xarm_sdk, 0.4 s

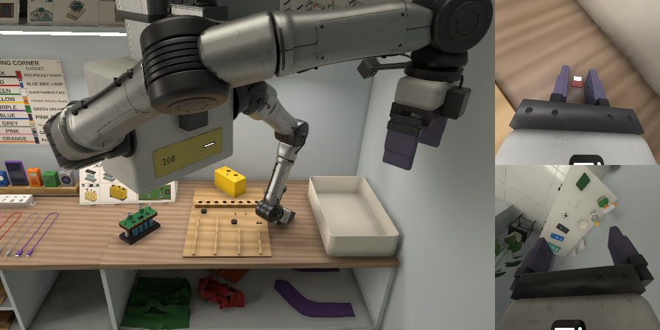R 579 31 723, 0 0 -100, 0 100 0, 94. L -17 578 23, -2 85 -53, 100 2 0, 28. Base. Camera 735 -486 944, -60 64 -47, 72 69 2
right.set_servo_cartesian([578.6, 31.4, 723.1, 179.9, 0.0, 180.0])
right.set_gripper_position(850)
left.set_servo_cartesian([-17.3, 578.3, 22.9, -179.7, -58.1, 90.8])
left.set_gripper_position(252)
base.move(0.0, 0.0, 0.0)

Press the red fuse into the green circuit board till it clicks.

right.set_servo_cartesian([578.6, 31.3, 723.0, 179.9, 0.0, 180.0])
left.set_servo_cartesian([-17.1, 578.2, 23.1, -179.8, -58.0, 90.8])
left.set_gripper_position(0)
base.move(-0.1, -0.2, 0.0)
